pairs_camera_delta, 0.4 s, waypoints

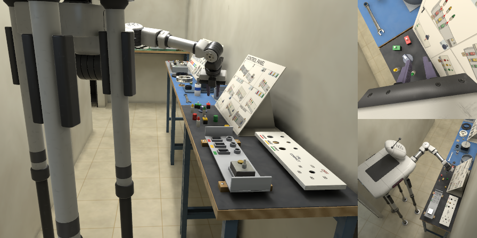R 156 -118 1328, 8 67 73, 97 10 -20, 30. Base. Camera 405, 3 -95 -32

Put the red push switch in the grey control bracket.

position x=-2 y=-12 z=+78 rotation rx=+0.6 ry=-9.3 rz=-3.2
